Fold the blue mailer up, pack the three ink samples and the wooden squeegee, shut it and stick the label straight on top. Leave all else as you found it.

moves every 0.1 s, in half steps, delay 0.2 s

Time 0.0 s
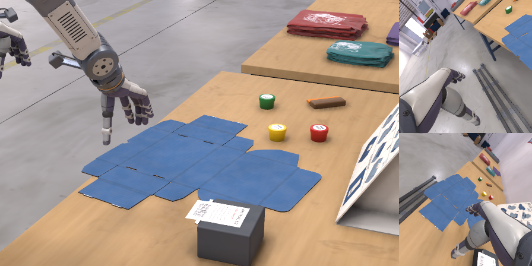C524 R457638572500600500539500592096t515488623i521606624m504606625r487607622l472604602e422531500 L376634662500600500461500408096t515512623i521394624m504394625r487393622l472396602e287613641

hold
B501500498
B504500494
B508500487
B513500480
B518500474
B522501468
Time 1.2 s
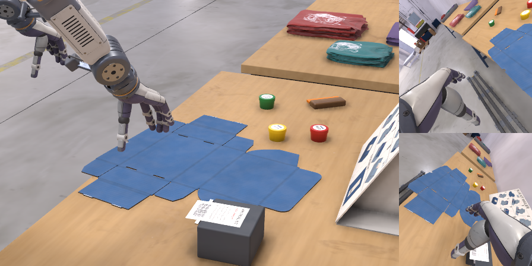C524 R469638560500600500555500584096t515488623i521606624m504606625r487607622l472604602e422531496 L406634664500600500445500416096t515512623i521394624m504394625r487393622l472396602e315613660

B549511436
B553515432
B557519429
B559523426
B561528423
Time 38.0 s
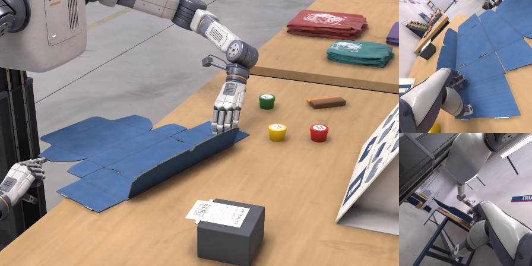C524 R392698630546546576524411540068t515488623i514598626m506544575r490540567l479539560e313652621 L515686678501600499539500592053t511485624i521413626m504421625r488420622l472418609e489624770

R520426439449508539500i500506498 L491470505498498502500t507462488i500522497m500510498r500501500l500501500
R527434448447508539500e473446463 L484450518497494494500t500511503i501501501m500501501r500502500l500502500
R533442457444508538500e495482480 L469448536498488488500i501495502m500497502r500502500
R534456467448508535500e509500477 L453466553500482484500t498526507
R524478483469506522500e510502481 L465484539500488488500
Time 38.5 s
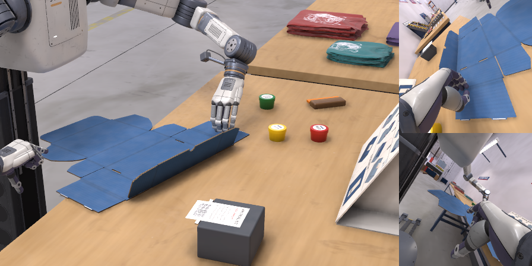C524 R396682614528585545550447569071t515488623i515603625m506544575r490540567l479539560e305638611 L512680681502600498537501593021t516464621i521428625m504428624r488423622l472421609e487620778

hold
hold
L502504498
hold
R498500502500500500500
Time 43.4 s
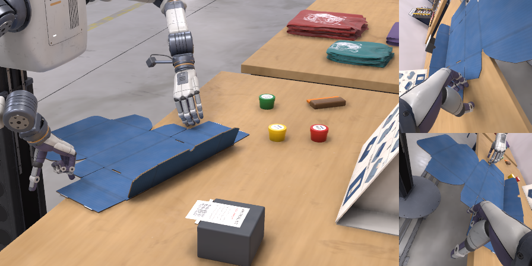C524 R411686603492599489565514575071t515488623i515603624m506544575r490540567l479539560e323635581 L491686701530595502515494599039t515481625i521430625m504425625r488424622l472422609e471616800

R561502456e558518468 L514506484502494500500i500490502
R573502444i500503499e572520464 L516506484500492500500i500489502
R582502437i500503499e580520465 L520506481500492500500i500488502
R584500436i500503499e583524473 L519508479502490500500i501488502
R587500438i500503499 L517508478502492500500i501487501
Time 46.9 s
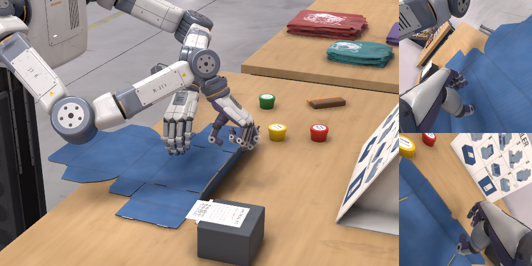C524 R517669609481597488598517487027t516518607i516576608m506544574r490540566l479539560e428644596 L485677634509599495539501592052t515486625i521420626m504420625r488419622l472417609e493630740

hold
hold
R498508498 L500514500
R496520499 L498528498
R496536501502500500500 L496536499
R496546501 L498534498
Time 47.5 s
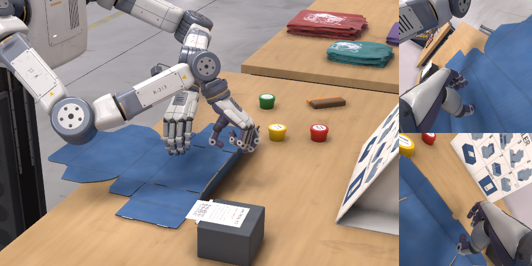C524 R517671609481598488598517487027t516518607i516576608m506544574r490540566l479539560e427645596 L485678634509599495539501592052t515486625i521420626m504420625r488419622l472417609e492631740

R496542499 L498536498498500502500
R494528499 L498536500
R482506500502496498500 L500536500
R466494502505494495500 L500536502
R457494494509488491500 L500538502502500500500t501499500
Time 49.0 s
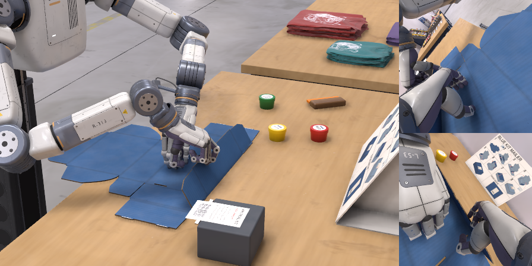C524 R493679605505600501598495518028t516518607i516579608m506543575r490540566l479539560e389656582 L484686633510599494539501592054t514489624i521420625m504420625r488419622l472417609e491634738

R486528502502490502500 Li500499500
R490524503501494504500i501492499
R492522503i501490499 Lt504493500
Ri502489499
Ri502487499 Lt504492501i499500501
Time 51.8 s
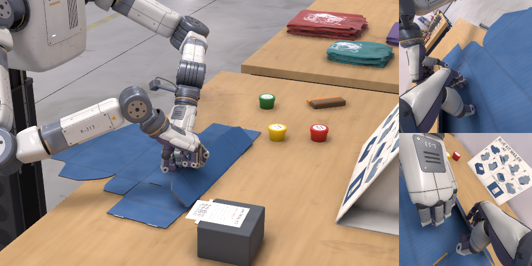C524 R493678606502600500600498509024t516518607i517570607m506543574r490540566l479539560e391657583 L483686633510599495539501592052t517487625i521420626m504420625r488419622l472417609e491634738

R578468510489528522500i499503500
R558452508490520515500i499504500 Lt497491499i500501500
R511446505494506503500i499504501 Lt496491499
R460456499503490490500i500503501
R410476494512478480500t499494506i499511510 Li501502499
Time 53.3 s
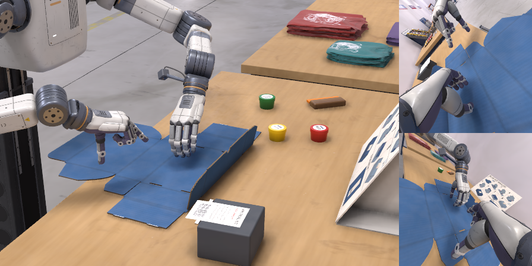C524 R446667608531592526584461539071t515488623i515604624m506543574r490540566l479539560e334638575 L491680644507600495540502592050t514485625i521420626m504420625r488419622l472417609e492631747

R370514497518466471500e406540642 L575502591503504506500
R354514497520462467500 L580504602503504508500
R352512497520462465500 L582504604503504508500
R361516498520464467500 L575512593503504506500e494484545
R367524502522464469500 L561520577504502503500
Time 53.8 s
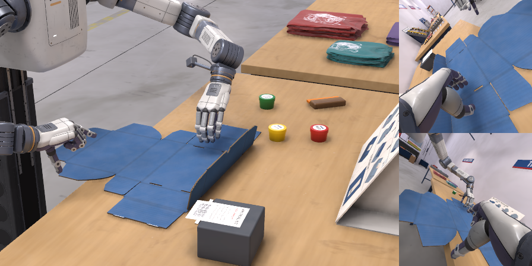C524 R417669608541578547560438551071t515488623i515604624m506543574r490540566l479539560e312643605 L508680665501600496542503591052t514487624i521420626m504420625r488419622l472417609e491627762

R389542515522470471500 L541524551504502503500
R419562531523480475500 L522522525
R448584547523488479500e510522527 L507526509
R467600557526494482500e521532523 L502530502
R479604557524496485500e534544526 L500534500
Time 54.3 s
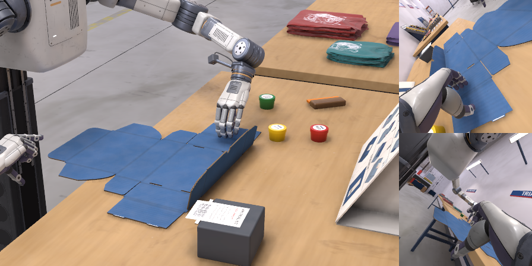C524 R393680614547557568532418547071t515488623i515604624m506543574r490540566l479539560e309645617 L517685677499600498543502590052t514487624i521420626m504420625r488419622l472417609e490626766

R489602554519498487500e542552529 L500540500
R498600547513498492500e545550520 L498544502
R507592535508500497500e543542506 Lt499498501i500499500
R513574522e532526486 Lm500499500
R512550513e519512479 L501544504t499497501
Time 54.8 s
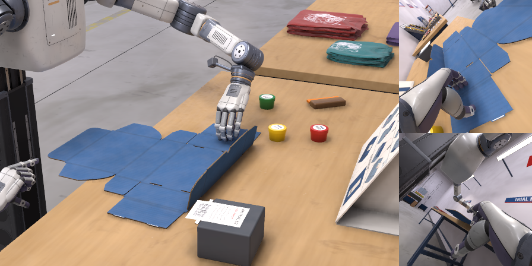C524 R390706627552539576522408533071t515488623i515604624m506543574r490540566l479539560e319657622 L517686676500600498543501590053t516489624i521421625m504420625r488419622l472417609e490627765

R507528505 Lt499497501i500498500
hold
Lt498496501
Lt498496501
R506500499 Lt498496501i500498500
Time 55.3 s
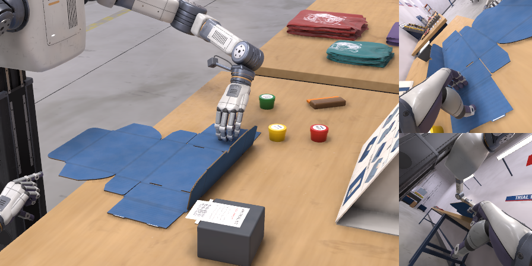C524 R390711629551540576522408534071t515488623i515604624m506543574r490540566l479539560e322658619 L517686676500600499543501590053t516488624i521421625m504420625r488419622l472417609e490627765

Lt498495501
Lt497495501
R510500499 Li500497501
R512500498 Lm499499501
Lt497495500
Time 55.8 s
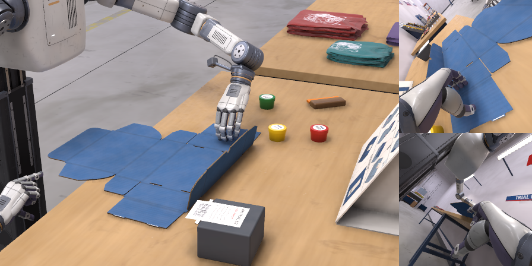C524 R390711629551540576522408534071t515488623i515604624m506543574r490540566l479539560e322658619 L517686676501600500543500590053t516488625i521420625m504420625r488419622l472417609e490627765

L499546504
Li500497500
Lt496495499
hold
R508500501
R516500514 Lt496494500
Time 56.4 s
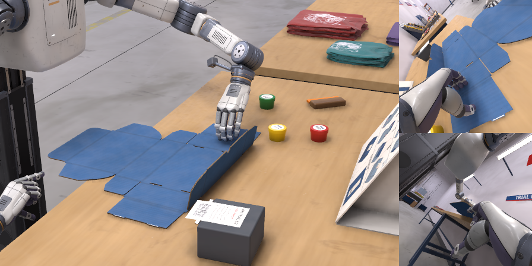C524 R391711629551540576522409534071t515488623i515604624m506543574r490540566l479539560e322659619 L517686676501600499543500590053t516488624i521420625m504420625r488419622l472417609e490627765

R525498533 Li500496500
R538498556 Lt496493500
R548496572
R553494582 Lm501500501
R551488578
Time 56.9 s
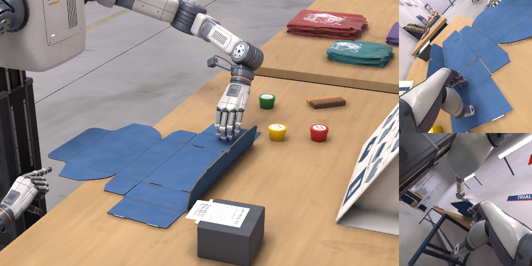C524 R397710639551540576522409534071t515488623i515604624m506543574r490540566l479539560e322660625 L517686676501600499543501590053t515488624i521420625m503419625r488419622l472417609e490627765

R538472558e491496525 Lt496493500
R527452533500498502500e480486513 Li500497501
R517420508498498502500e464472503 Lt495492500
R515396494496500503500e456462500
R522376483493500507500
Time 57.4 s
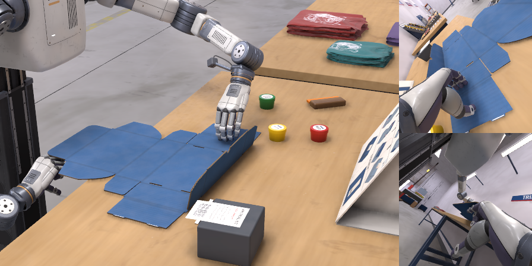C524 R404700652550541576522409535071t515488623i515604624m506543574r490540566l479539560e319658632 L517686676501600499543501590053t516488624i521419625m504419625r488419622l472417609e490627765

R529370474489500510500 Li501498500
R540366464485500510500 Lt495492500
R547370457483502512500
R556374450481502513500e503486417
R563386445481502513500e525494396
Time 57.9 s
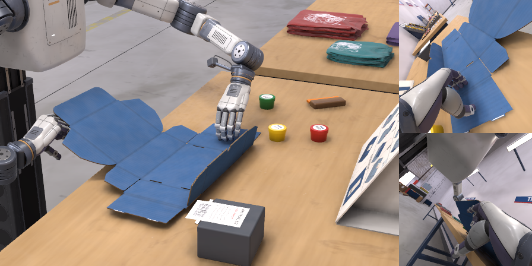C524 R411669645547553570529416545071t515488623i515604624m506543574r490540566l479539560e311649624 L517686676501600499542501591053t516487624i521419625m504419625r488419622l472417609e490627765

R577398439482506515500 Lt494491500i500499501m500501501
R590412434482512515500
R600432432481522513500 Li500499500
R612452429481530511500e570480392 Lm500501500
R618482434479538511500e566470403
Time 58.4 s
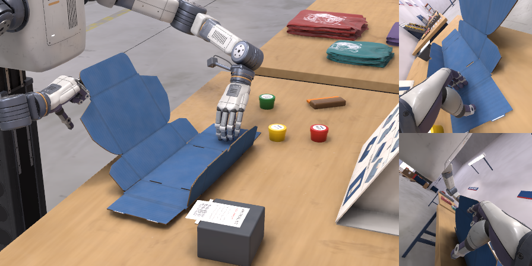C524 R428644629544570556542429556071t515488623i515604624m506543574r490540566l479539560e323648595 L517686676501600499542501591053t515487625i521419626m504419626r488419622l472417609e490627765

R625508439477544511500e567464408
R624536447478546513500e572468420 Lt494490499
R621562456478542519500e585490440
R612596465480536531500i501490504e599524471 Lm501501500
R600612475481528541500i502488505e607552500
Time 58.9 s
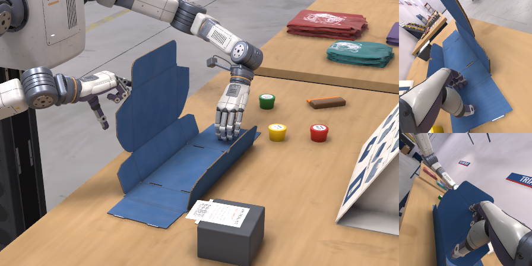C524 R457646614551582526566443548077t515488623i513615619m506543574r490540566l479539560e341641573 L517686676501600499542500591053t515487625i521419625m504419625r488419622l472417609e490627765

R574614482487520542500i501493502 Li501500500
R549608489493514541500
R526596495496508533500i500501500
R514582496495502523500i500504499 Lt494490499
R508564497496500515500i500505499
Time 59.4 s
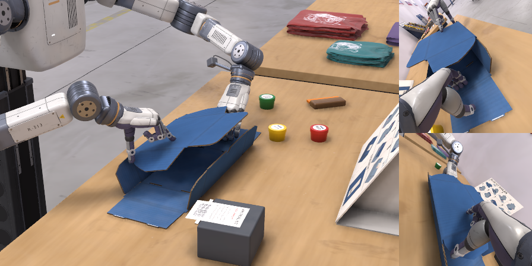C524 R471671610526596511587472540071t516486622i516600626m506543574r490540566l479539560e362651575 L517686676501600500542500591053t515487625i521418625m504419625r488419622l472417609e490627765

R506552501497500510500t500504501i500502499 Li501501501
R504544503 Li501502501
Rt501504501 Lt495490499
Rt503505502i502497501
Rt503505502
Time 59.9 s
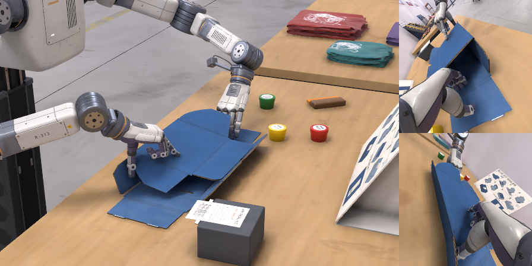C524 R471677609522597509588476540075t513485622i514607623m506543574r490540566l479539560e363652576 L517686677500600499542501591052t515487624i521418626m504421625r488419622l472417609e490627765

Rt504506502 Li501503500
Ri503496502 Lt495490499
Rt505507503
R504514503i503495502 Lm499499501
R504502501t505507502i503494502 Li501504500
R504482497t505508502i503493502
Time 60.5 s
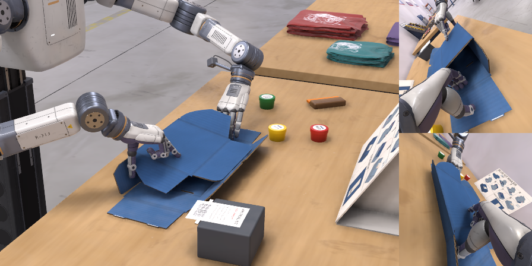C524 R471677608521597508589477540075t514485622i515608623m506543574r490540566l479539560e363652576 L517686677500600499542501591052t515487624i521418626m504421625r488419622l472417609e490627765

R501460496502500502500t504509502i502494502 Lt496490499m499498500
R493444495503498494500
R482436498502494486500t502505501 Li500504500
R460438505503490475500t501502500i500503498e432470489 Li500505500m500498501
R443442514506488467500t500501500i499506498e400458495 Lt496490500
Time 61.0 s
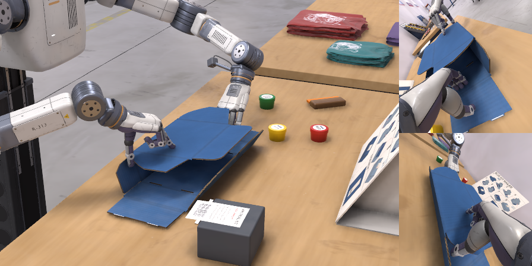C524 R469666608526596510587472541065t518491623i517598626m506543574r490540566l479539560e360647572 L517686676500600499542501591053t515487624i521419625m503420625r488419622l472417609e490627766

R428456520510486466500t498497500i498508497e380432494
R422468522512484470500t497496500i498509497e379442514 Lm500497501
R414484521513484474500i498508496e379486560
R405498515513484478500t499498500i499506498e379520605 Lt497489500m501497501
R404508493512486484500i500502499 Lm501496501
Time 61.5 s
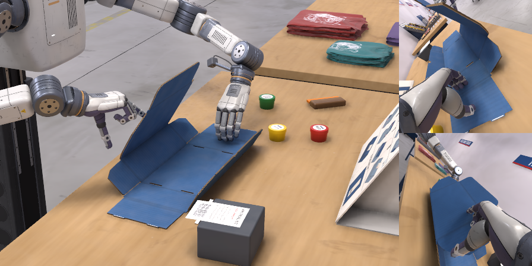C524 R450654613549585521571448548071t516489623i515605624m506543574r490540566l479539560e333637575 L517686676500600499542501591052t515488624i521419625m504421625r488419622l472417609e490627765

R412510459509486491500i500501500 Li499505500
R426510425504488499500i500499500
R440508401501490508500 Li499505499
R465506388498494518500e498468468
R490504378494500527500e517452431 Lt498489499
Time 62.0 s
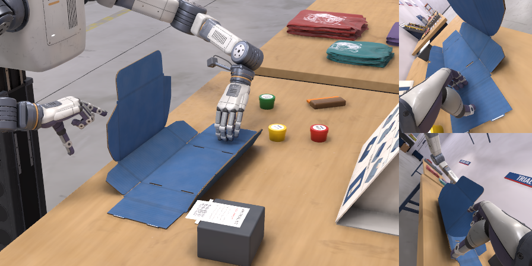C524 R427655599550581531562441552072t515488623i515606623m506543574r490540566l479539560e315639595 L517686676501600499543500590051t515487625i521422625m504419625r488419622l472417609e490627765

R508504392492502529500e526446420 Li500499500
R516502419491502525500 Li500497501
R515500450494502517500 Li501496501m499498501
R511502476 Li501495501
Li501495501
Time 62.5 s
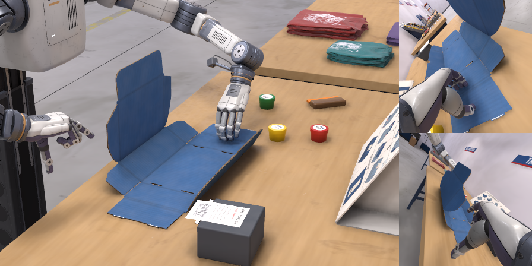C524 R427655579535590526572456554072t515488623i515606623m506543574r490540566l479539560e320629579 L518686677501600499543500590050t516486624i521423625m505419625r488419622l472417609e490627765

Li501494501m499499501
Lt497491500
Li501493501m499500501
hold
R508504497 Li501492500m499501501
R510506497
Lt497492500i500492500
R508506497 Li500496500m500501501
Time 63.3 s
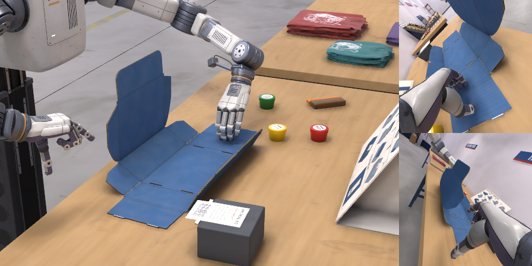C524 R427656578535590525573457554072t515488623i515606623m506543574r490540566l479539560e320628579 L518686677501600499543501590052t516486624i521420625m504418625r488419622l472417609e490627765

Lt498491500i500498500
Li499500500
Lt499493500i500498500
Lt500492499i500503500m500502500
Lt500489499i500505500m500503500
Lt500487499i500506500
hold
Lm500502500
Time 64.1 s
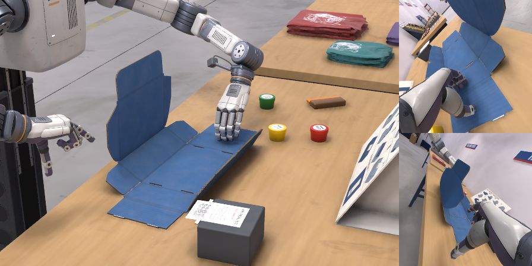C524 R427656578535590525573457554072t515488623i515606623m506543574r490540566l479539560e320629579 L517686676501600499543501590055t516488624i521415625m504421625r488419622l472417609e490627765

Lt500487499
hold
hold
Lt500488499
Li499505500
Lt499489500
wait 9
R522502501498504502500t500507501i500490502 L499516504
R537500503499506504500t500514502i500481497 L499492504
R531500502499504504500t500515501i500483495e519510491 L500486502
R510498501i501485485e518540512 Lt500505500i501501500m500497500
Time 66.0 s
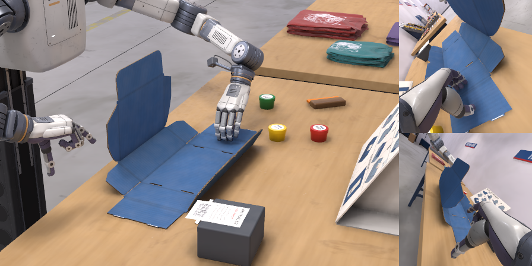C524 R431656578533591524575459552056t515496624i515590623m506543574r490540566l479539560e322628577 L517685677499600500543501590043t515479624i520420625m504422625r488419622l472417609e490627766

Ri501489486e520562528 Lm500497500
Ri500496492e520554526
Ri500497497 Lt500503500
Rt500505493
Rt501511485
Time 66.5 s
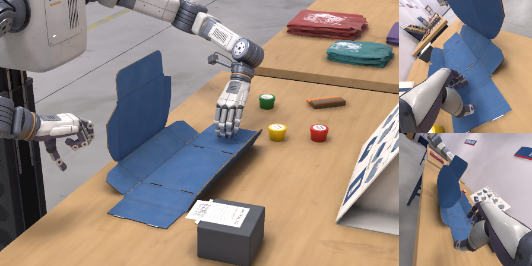C524 R432656578533591524575459552042t515504624i516577608m506543574r490540566l479539560e326638581 L517684677499600499543502590051t515486624i521420625m504420625r488419622l472417609e490626766

Rt500511483
R508498501500502502500t500509494i501496498 L500498500t500495500i500505500m500505500r500505500l500504500
R543494508497508506500t499497502i500500499 L500490500
R579490516493514511500t499500499i500499500 L500480498t500495500i500505500m500505500r500505500l500504500
R597490519492516513500t500507495i501494499m500500498r500501498l500500498 L495474493498502500500t500496500i500505500m500505500r500505500l500504500
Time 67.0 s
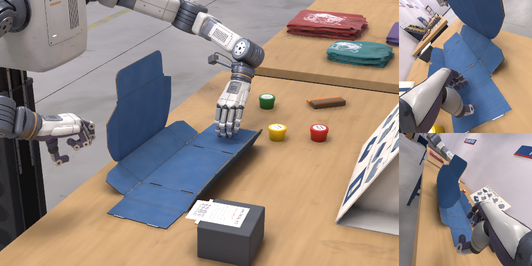C524 R435656579532592523577461551027t516517611i517574607m506543574r490540566l479539560e327636579 L517683677499600499543502590044t515483624i521424625m504423625r488423622l472420609e490626767

R601492517492518513500t501502495i500501501m500500501r499500500l501500500 L490470489t500496500i500505500m500504500r500505500l500504500
R595494514493516511500t500501499i500499499m500500499 L483474482496504503500t500496500i500505500m500505500r500505500l500505500
R586494509493516511500t500497499i499505501m500500501r500500501l500500501e585486456 L476480473495506505500t500496500i500505500m500504500r500505500l500505500
R580494508493516509500e593548490 L471488467493508505500t500496500i500505500m500504500r500505500l500505500
R586496513493516511500e610578508 L464490460491510505500t500496500i500505500m500504500r500505500l500505500
